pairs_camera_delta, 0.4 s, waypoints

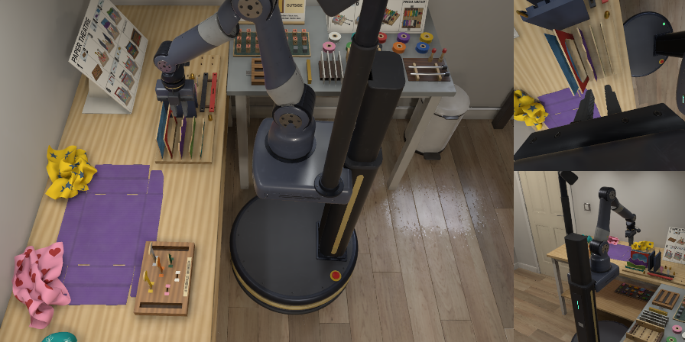R -244 -189 1412, 0 57 82, 100 1 0, 22. Base. Camera 1293, 0 -56 -83

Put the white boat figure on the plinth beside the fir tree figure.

position x=+4 y=-119 z=+87 rotation rx=+0.5 ry=+0.0 rz=+0.1 | base forward=+0 left=+0 turn_left=+0.0
